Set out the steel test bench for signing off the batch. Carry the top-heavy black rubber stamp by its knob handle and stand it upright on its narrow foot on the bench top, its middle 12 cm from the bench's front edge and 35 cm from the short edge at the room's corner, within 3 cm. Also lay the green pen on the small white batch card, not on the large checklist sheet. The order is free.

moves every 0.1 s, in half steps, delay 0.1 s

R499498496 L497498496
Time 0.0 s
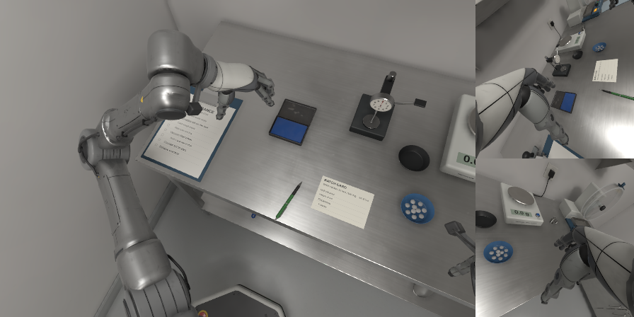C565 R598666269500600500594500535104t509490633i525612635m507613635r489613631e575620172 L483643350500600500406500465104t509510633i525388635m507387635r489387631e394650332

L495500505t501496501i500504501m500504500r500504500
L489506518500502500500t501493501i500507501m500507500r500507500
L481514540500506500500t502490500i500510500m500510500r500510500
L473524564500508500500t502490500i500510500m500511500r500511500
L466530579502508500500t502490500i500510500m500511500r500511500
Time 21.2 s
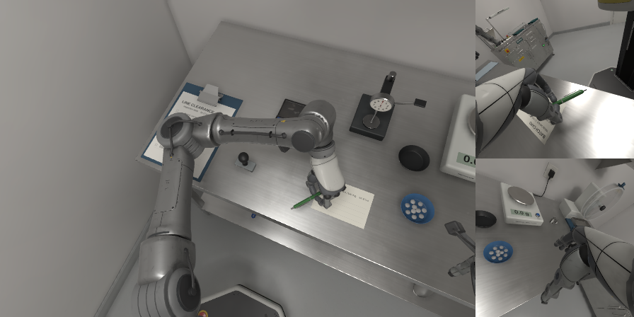C565 R598666269500600500594500535104t509490633i525612635m507613635r489613631e575619172 L528696312484598492458501591000t518459622i519439623m507451567r489453560e446665343

L550496493502536500500t500493498
L548500493502538500500t500493497
L545506492502536500500t500493497e589504486
L541520492500532500500t500493497e575490488
L535530493500524500500t500493497e557488490
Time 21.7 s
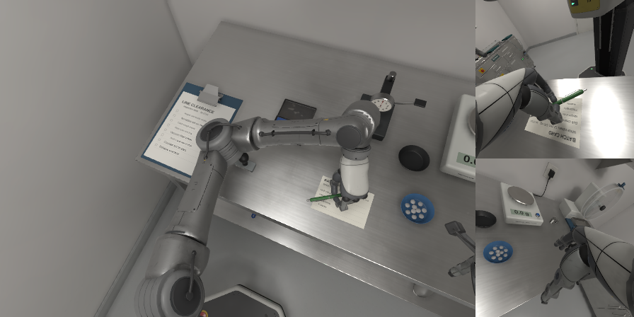C565 R598666269500600500594500535104t509490633i525612635m507613635r489613631e575619172 L541697311482598498491500600000t518459622i519439623m507451567r489453560e469667340

L522536496502514498500t500493497e531496492
L508536499t500493498e511504496
L500528498t500493498e504508497
L498518498500500500500t500493498
Lt500493497
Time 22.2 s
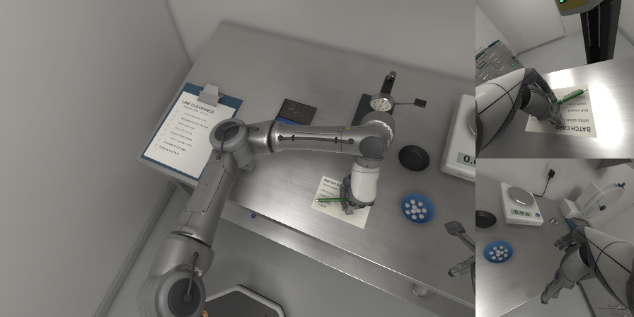C565 R598665269500600500594500535104t509490633i525612635m507613635r489613631e575619172 L545706311483598500500500600000t518459622i519439623m507451567r489453560e472667339

L499500496t500493497
L499498496t500493497
Lt499493497
Lt500495498i501505498
Lt500498499i500502499
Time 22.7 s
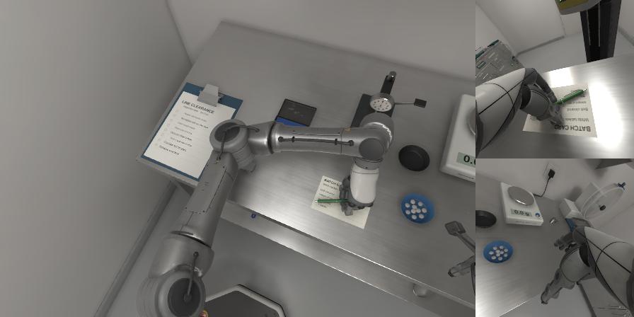C565 R598666269500600500594500535104t509490633i525612635m507613635r489613631e575619172 L545707310483598500500500600000t518459622i519439623m507451567r489453560e472668339

L498496498t500501500i500499500
hold
Lt500501500i500499500
Lt500501500i500499500
L499496496t500503500i500497500
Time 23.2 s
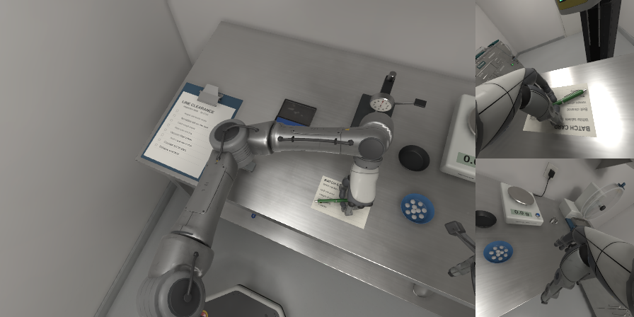C565 R598666269500600500594500535104t509490633i525612635m507613635r489613631e575619172 L545707311483598500500500600000t518461622i519437624m507451567r489453560e472668339

L499488496t499507500i499494500m500501504r500501503
L499476496t499510500i499491500m500502507r500503506
L498454498t498512500i498489500m500502508r500503508
L498434498t498512500i498488500m500501508r500502507
L494414499t498512500i499489501m500500506r500500505e506438509
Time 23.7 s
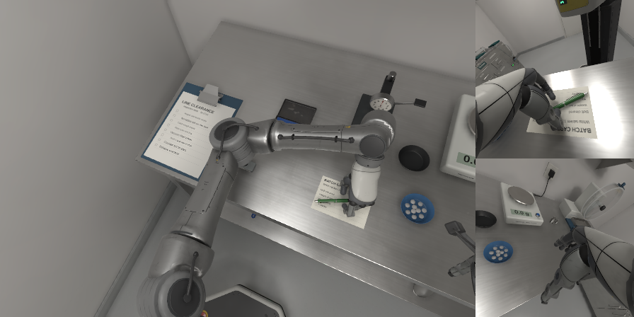C565 R598666269500600500594500535104t509490633i525612635m507613635r489613631e575619172 L545700311483599500500500600016t516472622i517426624m507453575r489456567e472664340

L490402500t498511504i499489505r500500503e502426510
L481404506
L475414509t499505504r500500501
L472440511
L477462508
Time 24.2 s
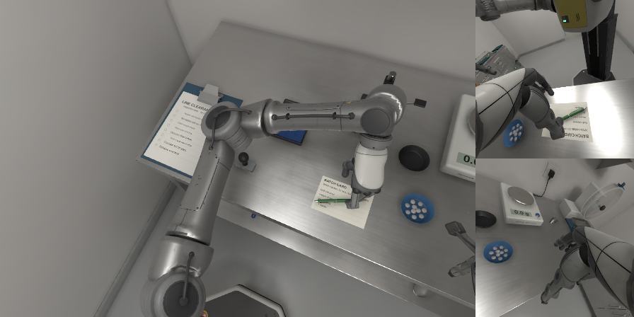C565 R598665269500600500594500535104t509490633i525612635m507613635r489613631e575620172 L541677312483599500500500600036t513485627i516413629m507453580r489456571e469649342

L486482503
hold
hold
hold
L498498498
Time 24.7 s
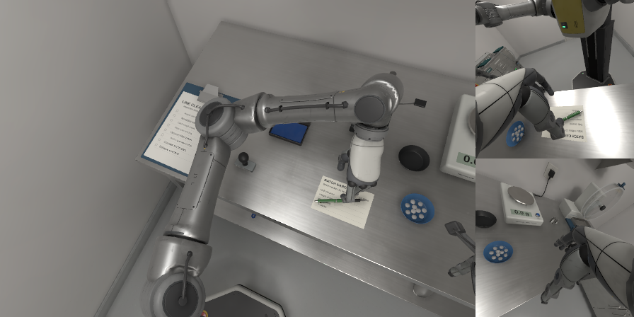C565 R598666269500600500594500535104t509490633i525612635m507613635r489613631e575620172 L539675313483598500500500600037t513486627i516413629m507453580r489456571e468648342

hold
hold
hold
hold
hold
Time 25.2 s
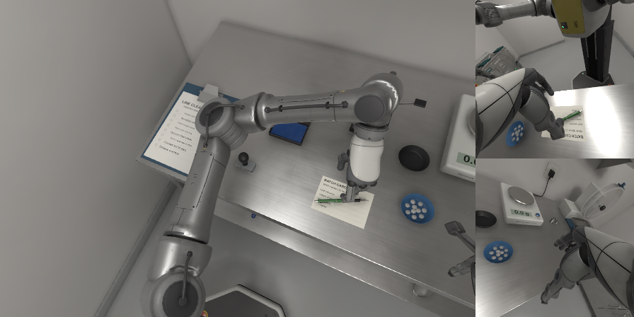C565 R598666269500600500594500535104t509490633i525612635m507613635r489613631e575620172 L539675314483598500500500600037t513486627i516413629m507453580r489456571e468648343

hold
hold
hold
hold
hold
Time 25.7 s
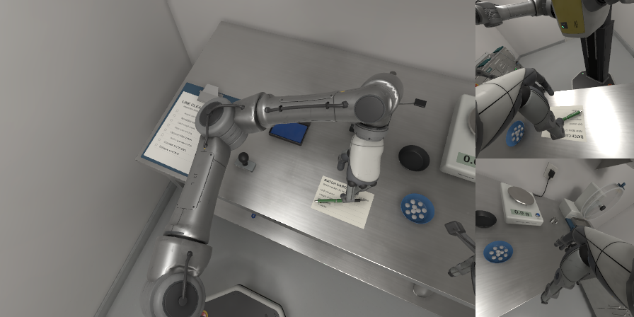C565 R598666269500600500594500535104t509490633i525612635m507613635r489613631e575620172 L539675314483598500500500600037t513486627i516413629m507453580r489456571e468648342

done
